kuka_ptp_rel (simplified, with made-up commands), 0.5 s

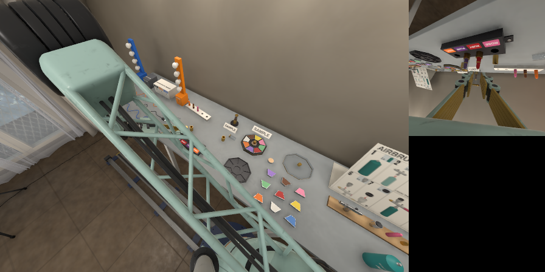R joints -77 59 96 -56 78 158, 453 595 117, 69 -59 -42, 65 76 0, 23. Torso joints 146. Base. Camera 46 243 767, 53 27 -81, 45 -89 0

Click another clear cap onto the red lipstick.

PTP_REL {A1 -0.04, A2 1.86, A3 -0.37, A4 -0.35, A5 -1.07, A6 1.32}
GRIP(0.0)
